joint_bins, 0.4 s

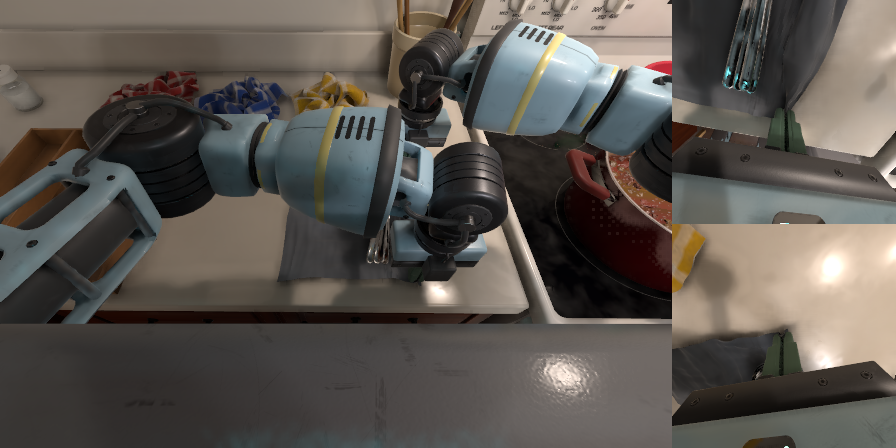R joints 106 24 -94 77 -92 84 -127, 567 -135 927, 0 0 -100, 0 -100 0, 2. L joints 102 -8 -93 94 -98 88 -79, 335 -129 927, 0 0 -100, 0 -100 0, 2. Torso joints 458. Base. Head 0 57. Camera 151 0 1361, 54 0 -84, 0 -100 0

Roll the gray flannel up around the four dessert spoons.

132 128 130 129 130 132 129 12 131 129 131 130 131 131 129 13 128 128 128 128 128 128
